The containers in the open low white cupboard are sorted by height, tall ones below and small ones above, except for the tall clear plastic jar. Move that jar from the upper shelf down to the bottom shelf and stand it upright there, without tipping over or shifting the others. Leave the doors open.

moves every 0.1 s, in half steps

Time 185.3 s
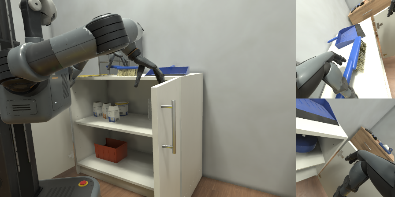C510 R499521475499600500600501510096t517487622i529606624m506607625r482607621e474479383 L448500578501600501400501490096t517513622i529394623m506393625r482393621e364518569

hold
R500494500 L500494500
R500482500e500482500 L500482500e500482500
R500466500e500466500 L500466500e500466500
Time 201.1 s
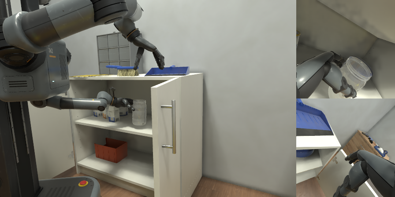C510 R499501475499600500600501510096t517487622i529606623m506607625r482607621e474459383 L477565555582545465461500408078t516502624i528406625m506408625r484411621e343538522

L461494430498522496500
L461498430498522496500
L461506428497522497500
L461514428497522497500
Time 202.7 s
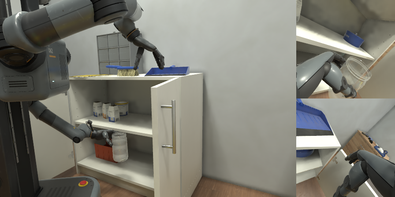C510 R499501475499600500600501510096t517487622i529606623m506607625r482607621e474459383 L449610524574540446441501419078t516502624i528406625m506408625r484411621e337537504

L502572539501482502500
L507570545501480502500
L512568551500478500500
L515566557500476500500
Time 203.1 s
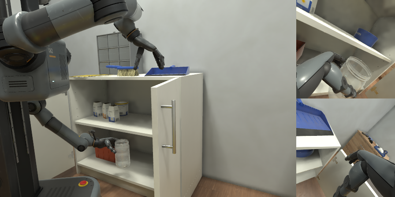C510 R499501475499600500600501510096t517487622i529606623m506607625r482607621e474459383 L451626534581540457453500412078t516502624i528406625m506408625r484411621e349546501

L518562560501474502500
L524556562501472502500
L527550565501470502500
L528546566501470502500
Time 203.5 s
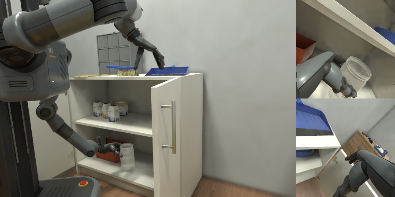C510 R499501475499600500600501510096t517487622i529606623m506607625r482607621e474459383 L456639548588540474472500404078t516502624i528406625m506408625r484411621e365554501

L526542563501472502500
L526536556501474502500
L523532547501480502500
L520528539500486500500
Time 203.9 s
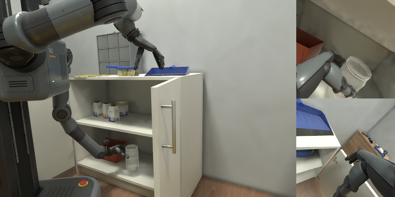C510 R499501475499600500600501510096t517487622i529606623m506607625r482607621e474459383 L461647560591540490490500401078t516502624i528406625m506408625r484411621e383557505

L516524530500490500500
L510518522501494502500
L506510513501496502500
L503506507
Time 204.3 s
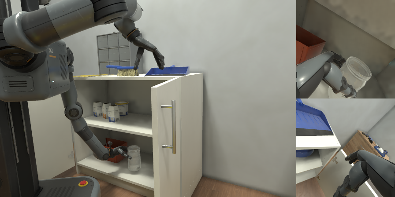C510 R499501475499600500600501510096t517487622i529606623m506607625r482607621e474459383 L464651565591541495495500400078t516502624i528406625m506408625r484411621e395556511

hold
hold
hold
hold
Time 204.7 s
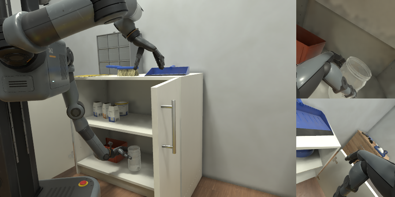C510 R499501475499600500600501510096t517487622i529606623m506607625r482607621e474459383 L464651566591541496495500400078t516502624i528406625m506408625r484411621e397556512

L500500500
R500502500 Lt500494501i501505501
R500504500 L501502502e504504500
R500504500 L500504500e504506498
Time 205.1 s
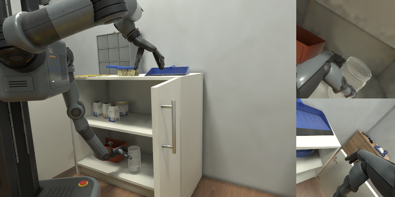C510 R499502476499600500600501510096t517487622i529606623m506607625r482607621e474459383 L464652566591541495495500400078t516502624i528407625m506408625r484411621e397556512

R500504500 L500506500e500506500
R500506500 L498506501e498506501
R500508500 L498508501e500508500
R500508500 L500508500e500510500
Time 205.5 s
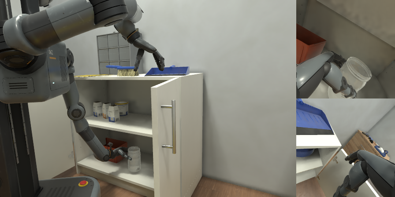C510 R499503476499600500600501510096t517487622i529606623m506607625r482607621e474461383 L464653566591541496495500400078t516502624i528407626m506408625r484411621e398558512

R499508498 L502508499e500510500
R499508498 L500508500e500510500
R500510500 L500510500e500510500
R500510500 L500510500e500510500
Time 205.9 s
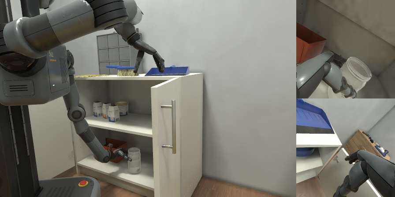C510 R499505475499600500600501510096t517487622i529606623m506607625r482607621e474463383 L464655566591541495495500400078t516502624i528407626m506408625r484411621e398560512

R500510500 L500510500e500510500
R500508500 L500508500e500510500
R500508500 L500508500e500510500
R498508501 L500508500e498510501
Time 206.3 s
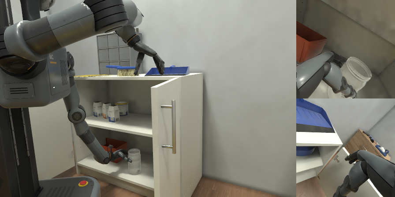C510 R500507475499600500600501510096t517487622i529606623m506607625r482607621e474465383 L464657566591541495495500400078t516502624i528407626m506408625r484411621e398562512

R500508500 L499508498e498508501
R500506500 L499508498e500508500
R500498500e500498500 L500498500e502498499
hold
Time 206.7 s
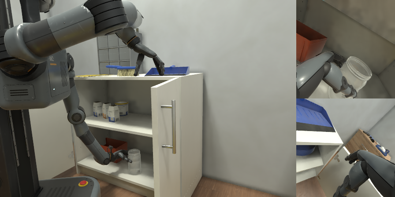C510 R499508475499600500600501510096t517487622i529606623m506607625r482607621e474466383 L464658566591541495495500400078t517502625i528407626m506409625r484411621e397563511

hold
hold
hold
Lt500496500i500502500m500501500
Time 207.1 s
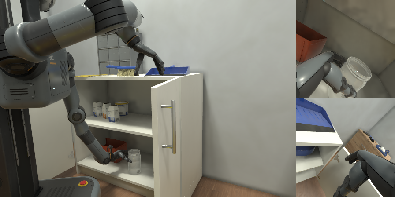C510 R499508476499600500600501510096t517487622i529606623m506607625r482607621e474465383 L464658566591541495495500400078t516502624i528407626m506408625r484411621e398563512

Lt500499500i500499500m500500501
Lt500501500m500499500r500499500
Lt500502500i500498500m500498500r500498500
Lt500502500i500498500m500498499r500497500
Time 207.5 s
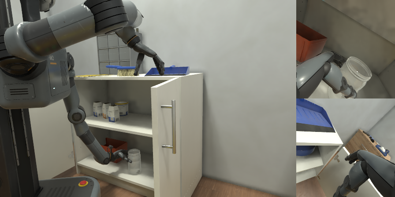C510 R499508476499600500600501510096t517487622i529606623m506607625r482607621e474465383 L464658566591541495495500400081t516504624i528405625m506407625r484410621e398563512

Lt500502500i500497501m500497500r500496500
Lt501509497i501492499m500488500r499490500
Lt501509497i501491498m500486499r499485499
Lt501506498
